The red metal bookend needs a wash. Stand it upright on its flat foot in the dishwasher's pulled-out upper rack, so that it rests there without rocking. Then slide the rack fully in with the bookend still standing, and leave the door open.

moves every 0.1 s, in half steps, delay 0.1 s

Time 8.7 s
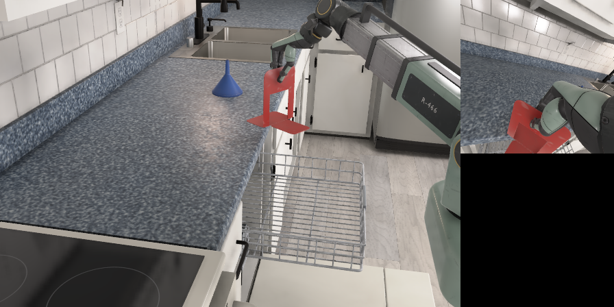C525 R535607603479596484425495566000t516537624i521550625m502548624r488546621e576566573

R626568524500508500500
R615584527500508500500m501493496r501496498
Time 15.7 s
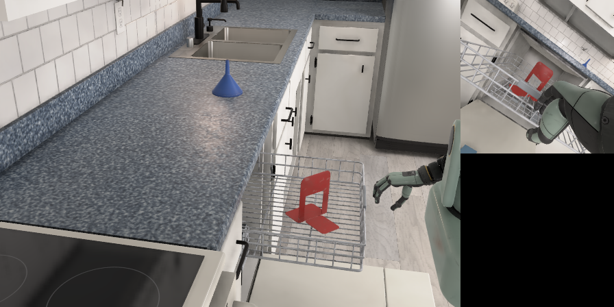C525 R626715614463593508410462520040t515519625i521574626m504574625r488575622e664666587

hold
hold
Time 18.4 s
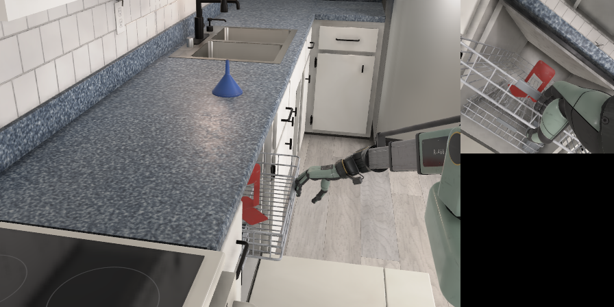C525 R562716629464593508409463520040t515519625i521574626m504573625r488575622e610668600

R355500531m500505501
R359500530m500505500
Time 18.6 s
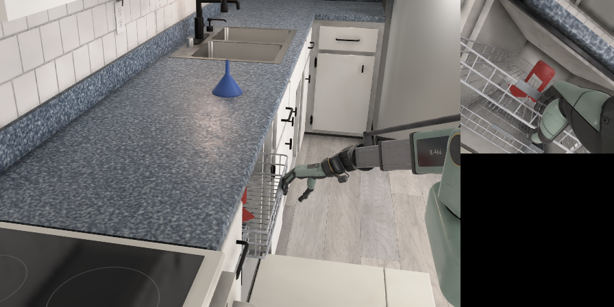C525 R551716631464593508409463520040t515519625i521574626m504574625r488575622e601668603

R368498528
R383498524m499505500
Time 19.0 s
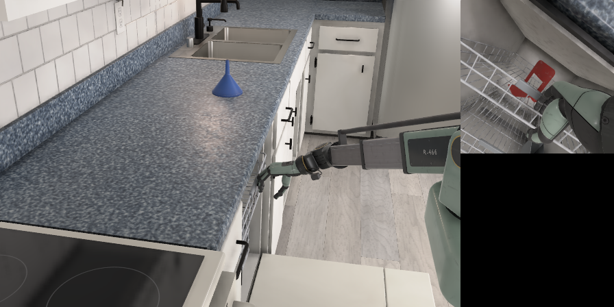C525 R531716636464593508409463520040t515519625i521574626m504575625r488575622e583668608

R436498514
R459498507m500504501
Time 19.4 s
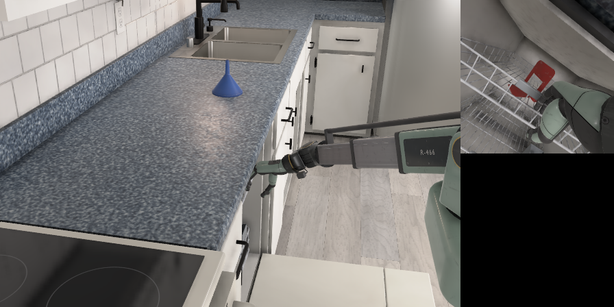C525 R522716638464593508409463520041t515519625i521574626m504576625r488575622e573668610

hold
hold
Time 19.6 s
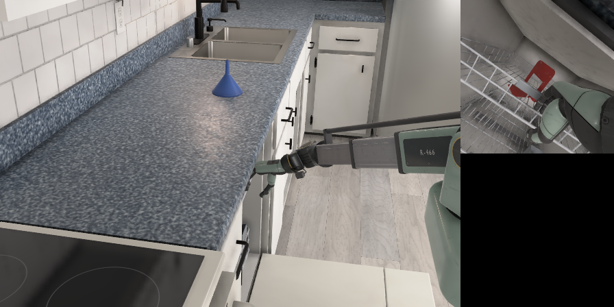C525 R521716638463593508410462520041t515519625i521574626m504575626r488575622e573669610

hold
R497500500m500502500
R493500501
R487500503
R484500503
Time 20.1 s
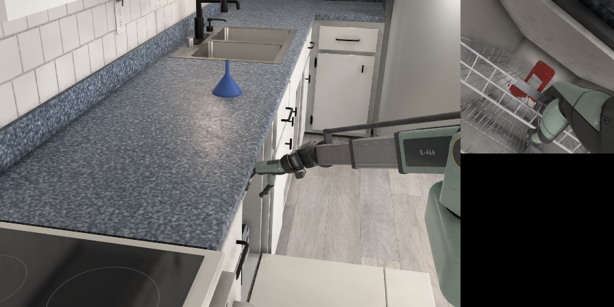C525 R521716638463593508410462520040t515519625i521574626m504575625r488575622e572669610

R483500504m501502501
R483500504
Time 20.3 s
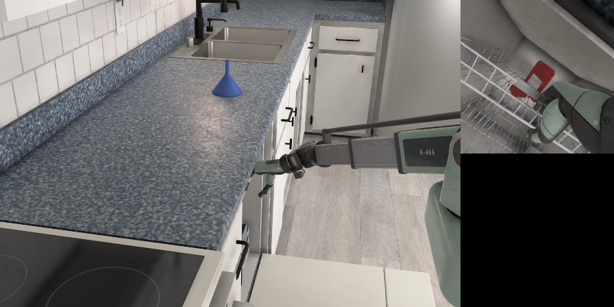C525 R520716638463593508410462520040t515519625i521574626m504575625r488575622e571669611

R483500504
R481500502
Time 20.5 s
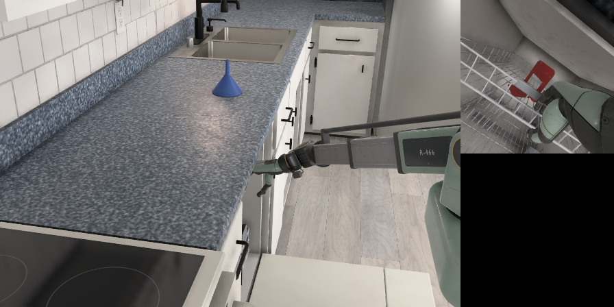C525 R519716639463593508410462520040t515519625i521574626m504574626r488575622e570669611

R481500502
R500500500m499507501
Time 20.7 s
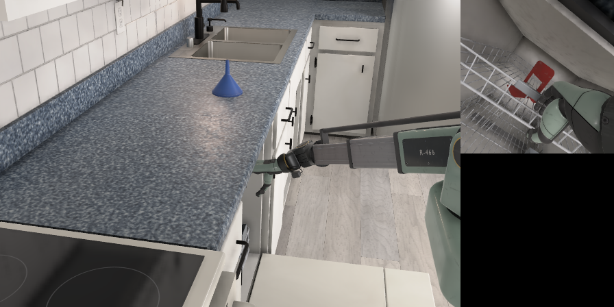C525 R518715639463592508410462520038t515519625i521574626m505571625r488575622e570669611

R503502497m499510501
Rm499511501
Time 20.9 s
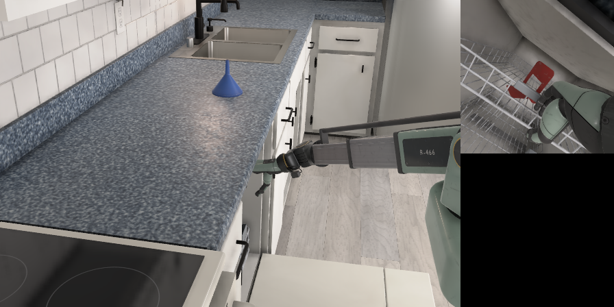C525 R518715639462592509410461520037t515519625i521574626m505568625r488574622e570669611

Rm499510501
hold
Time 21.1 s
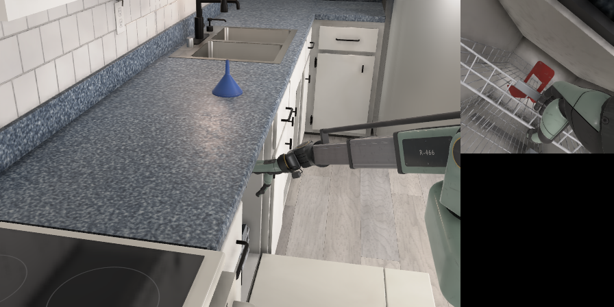C525 R518716639463592508410462520039t515519625i521574626m504572625r488575622e570669611

Rm500509501
R503498497t500498500i500502500m500511501r500502500
R519492495t500495500i500505500m500515500r500506500
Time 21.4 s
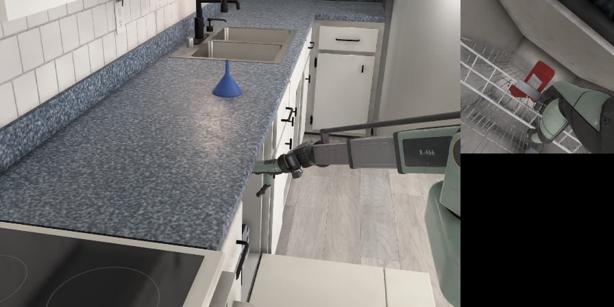C525 R518716639463593508410462520040t515519625i521574626m504573625r488575622e570669611

R541486490t500491500i500508500m500520499r500509500
R567478484t500489500i500510500m500522498r500510500
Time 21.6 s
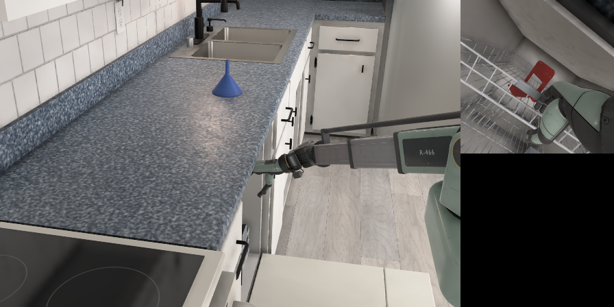C525 R520715638463593508410462520048t515516625i521578626m504580625r488579622e571669611

R587474480t500489500i500511500m500520498r500511500
R600470477m500502501
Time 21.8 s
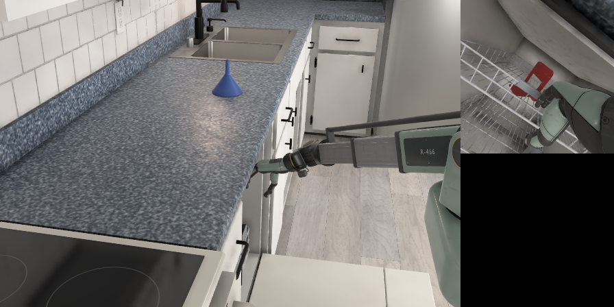C525 R525714637463593508410462520066t515509625i521584626m504595624r488585622e574667610

R600470477m500493502
R594472479m500490501
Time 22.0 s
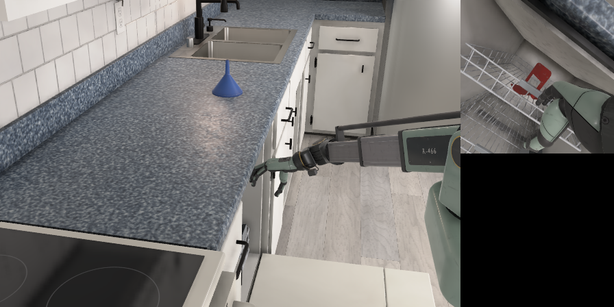C525 R532712635463593508410462520075t515504625i521590626m504598625r488591622e581665608

R586476481
R570478484
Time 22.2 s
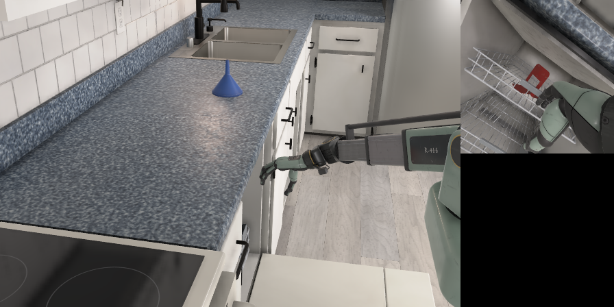C525 R540710634463593508410462520072t515504625i521590626m504591625r488591622e588663606

R554484487
R532488492
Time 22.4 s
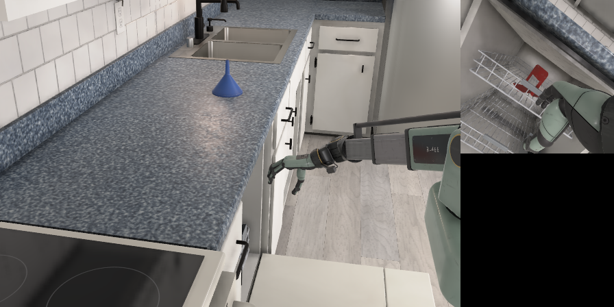C525 R545708632463593508410462520072t515503625i521590626m504591625r488591622e593662604

R517494496
hold
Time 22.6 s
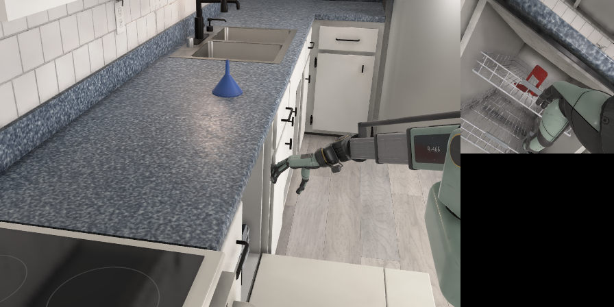C525 R548707632463593508410462520072t515503625i521590626m504591625r488591622e596660603

hold
hold
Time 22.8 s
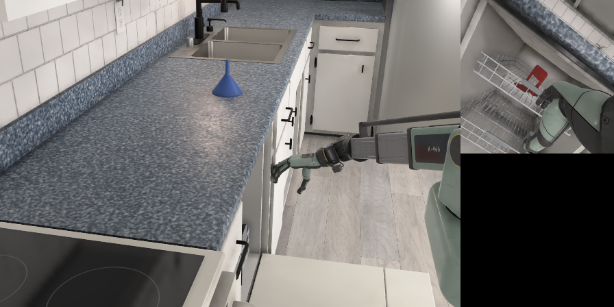C525 R549707632463593508410462520072t515503625i521590626m504591625r488591622e597660603

hold
hold
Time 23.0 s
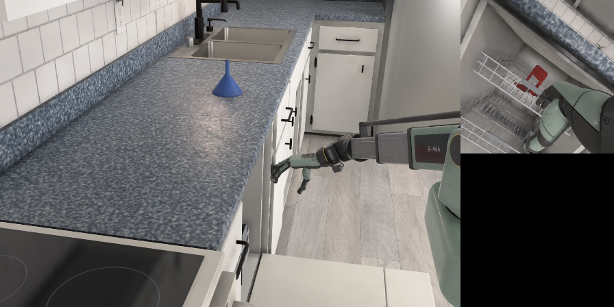C525 R549707632463593508409463520072t515503625i521590626m504591625r488591622e597660603

hold
hold
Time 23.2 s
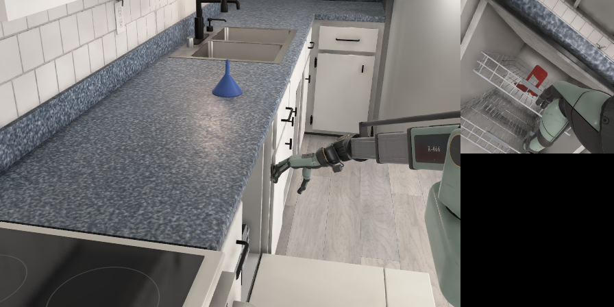C525 R549707632463593508409463520072t515503625i521590626m504591625r488591622e597660603

hold
hold
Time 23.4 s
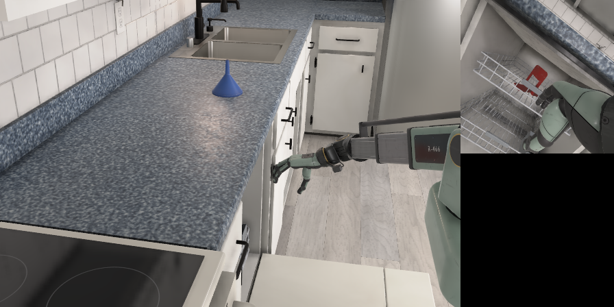C525 R549707632463593508409463520072t515503625i521590626m504591625r488591622e597660603

done
